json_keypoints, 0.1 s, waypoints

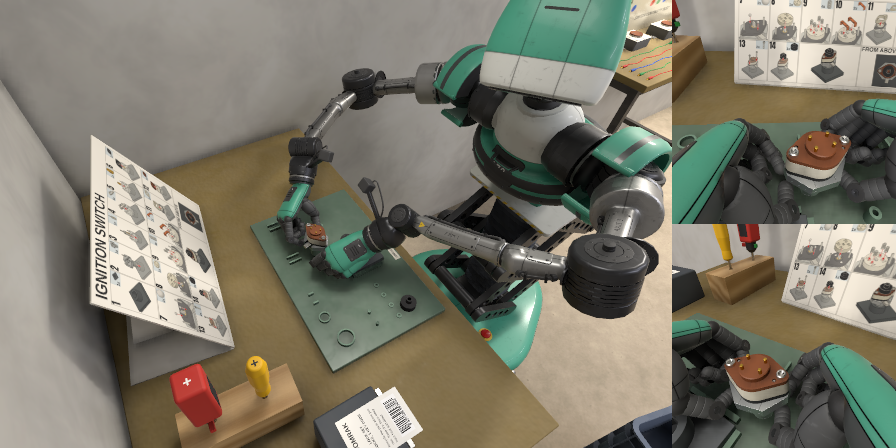R 610 -101 27, -13 61 -78, 97 23 1, 1, tips 18 35 107, 19 58 108, 6 44 74, -10 40 66, -21 39 59. L 602 -53 27, 14 -60 -79, -97 -23 -1, 1, tips 18 -35 107, 19 -58 107, 6 -44 74, -10 -40 66, -21 -39 59. Base. Camera 853 441 745, -33 -58 -74, -87 49 0
{"right": {"points": [625.9, -174.4, 121.1, 600.1, -103.8, 27.1, 620.2, -99.1, 27.3], "thumb": [17.6, 35.3, 106.6], "index": [18.8, 58.2, 107.9], "middle": [6.3, 43.7, 74.3], "ring": [-9.6, 39.9, 66.3], "little": [-21.4, 39.1, 59.4]}, "left": {"points": [585.0, 19.4, 121.3, 592.1, -54.9, 26.8, 612.4, -50.2, 26.9], "thumb": [17.6, -35.1, 106.6], "index": [18.7, -58.2, 107.4], "middle": [6.1, -43.5, 74.3], "ring": [-9.5, -40.0, 65.7], "little": [-20.9, -38.7, 59.5]}, "base": [0.0, 0.0, 0.000]}

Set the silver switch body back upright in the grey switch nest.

{"right": {"points": [624.6, -169.4, 122.1, 599.5, -99.0, 27.6, 619.5, -94.7, 27.8], "thumb": [17.6, 36.6, 106.7], "index": [18.6, 57.5, 108.5], "middle": [6.1, 43.8, 74.3], "ring": [-9.7, 40.0, 66.7], "little": [-20.9, 39.1, 59.4]}, "left": {"points": [585.5, 8.8, 122.0, 591.4, -64.7, 26.7, 612.0, -59.9, 26.6], "thumb": [17.5, -35.5, 105.9], "index": [18.8, -57.7, 107.6], "middle": [6.1, -43.6, 74.4], "ring": [-9.8, -40.1, 65.2], "little": [-20.6, -38.6, 59.4]}, "base": [-0.1, 0.0, 0.000]}
